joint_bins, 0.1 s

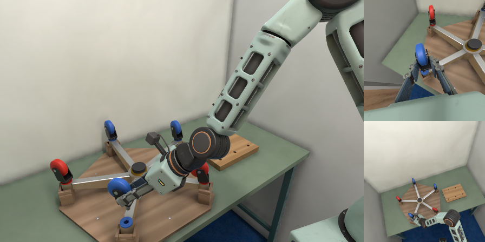R joints -19 31 40 131 27 -26 140, 351 462 185, 40 61 -68, 83 -55 -1, 33. Torso joints 357. Base. Camera -143 488 647, 84 -29 -46, -32 -95 1

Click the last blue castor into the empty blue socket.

123 129 127 127 132 126 126 1 128 128 128 128
